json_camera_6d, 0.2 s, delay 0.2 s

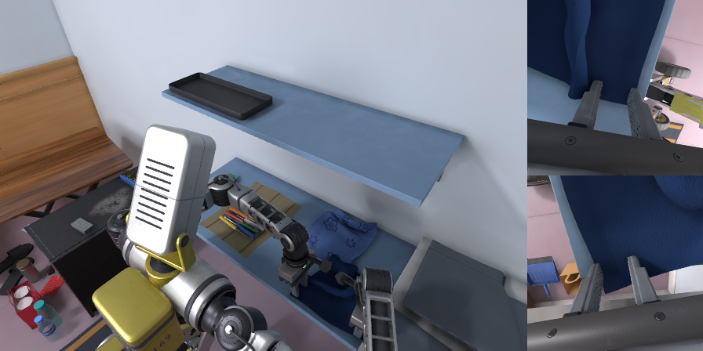R 260 404 845, 3 78 63, 57 -53 63, 32. L 107 332 940, 13 83 55, -65 49 -58, 33. Base. Camera 873, -3 -78 -63
{"right": {"position": [0.260, 0.404, 0.845], "rotation": [-0.823, -0.339, 0.457, 0.568, -0.528, 0.631], "gripper": 0.032}, "left": {"position": [0.107, 0.332, 0.940], "rotation": [0.745, 0.282, -0.605, -0.654, 0.488, -0.578], "gripper": 0.033}, "base": [0.000, 0.000, 0.000]}

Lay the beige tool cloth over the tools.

{"right": {"position": [0.260, 0.407, 0.848], "rotation": [-0.823, -0.339, 0.457, 0.568, -0.530, 0.630], "gripper": 0.032}, "left": {"position": [0.107, 0.335, 0.942], "rotation": [0.751, 0.295, -0.590, -0.649, 0.490, -0.582], "gripper": 0.032}, "base": [0.000, 0.000, 0.000]}
